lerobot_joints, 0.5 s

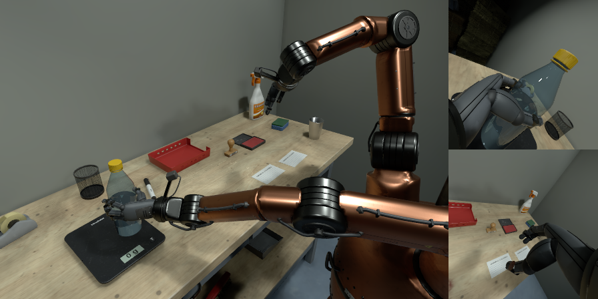R joints -53 -4 -39 115 -65 89 137, 371 -327 312, 29 -13 -95, -24 -97 6, 51, tips 12 8 104, 20 71 105, 5 71 105, -8 34 55. L joints -15 83 4 42 12 -29 55, 800 -98 156, 66 -75 -6, -75 -66 1, 67, tips 12 0 104, 16 -82 106, 3 -77 105, -11 -78 102. Torso joints 138. Camera 533 496 614, -2 -88 -48, -100 3 -2
{"right_j1.pos": -53.3, "right_j2.pos": -4.4, "right_j3.pos": -38.9, "right_j4.pos": 115.0, "right_j5.pos": -65.1, "right_j6.pos": 88.9, "right_j7.pos": 137.4, "right_grip.pos": 63, "right_thumb_x.pos": 12.3, "right_thumb_y.pos": 7.5, "right_thumb_z.pos": 104.1, "right_index_x.pos": 20.2, "right_index_y.pos": 70.6, "right_index_z.pos": 105.1, "right_middle_x.pos": 5.5, "right_middle_y.pos": 70.6, "right_middle_z.pos": 105.0, "right_ring_x.pos": -8.5, "right_ring_y.pos": 33.7, "right_ring_z.pos": 55.4, "left_j1.pos": -14.7, "left_j2.pos": 82.6, "left_j3.pos": 4.2, "left_j4.pos": 42.4, "left_j5.pos": 12.3, "left_j6.pos": -29.3, "left_j7.pos": 54.5, "left_grip.pos": 83, "left_thumb_x.pos": 11.5, "left_thumb_y.pos": 0.2, "left_thumb_z.pos": 104.2, "left_index_x.pos": 16.5, "left_index_y.pos": -82.1, "left_index_z.pos": 106.3, "left_middle_x.pos": 3.1, "left_middle_y.pos": -77.2, "left_middle_z.pos": 105.3, "left_ring_x.pos": -10.6, "left_ring_y.pos": -77.7, "left_ring_z.pos": 102.3, "t1.pos": 138.0}

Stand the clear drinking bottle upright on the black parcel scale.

{"right_j1.pos": -53.3, "right_j2.pos": -4.4, "right_j3.pos": -38.8, "right_j4.pos": 115.0, "right_j5.pos": -65.0, "right_j6.pos": 89.0, "right_j7.pos": 137.5, "right_grip.pos": 63, "right_thumb_x.pos": 12.1, "right_thumb_y.pos": 7.6, "right_thumb_z.pos": 104.1, "right_index_x.pos": 20.3, "right_index_y.pos": 70.7, "right_index_z.pos": 105.0, "right_middle_x.pos": 5.4, "right_middle_y.pos": 70.9, "right_middle_z.pos": 105.2, "right_ring_x.pos": -8.5, "right_ring_y.pos": 33.8, "right_ring_z.pos": 55.2, "left_j1.pos": -14.3, "left_j2.pos": 87.0, "left_j3.pos": 4.0, "left_j4.pos": 34.8, "left_j5.pos": 13.0, "left_j6.pos": -26.5, "left_j7.pos": 53.6, "left_grip.pos": 65, "left_thumb_x.pos": 15.0, "left_thumb_y.pos": -24.8, "left_thumb_z.pos": 103.2, "left_index_x.pos": 16.6, "left_index_y.pos": -75.1, "left_index_z.pos": 107.3, "left_middle_x.pos": 3.6, "left_middle_y.pos": -71.0, "left_middle_z.pos": 105.1, "left_ring_x.pos": -10.3, "left_ring_y.pos": -74.8, "left_ring_z.pos": 102.4, "t1.pos": 138.1}
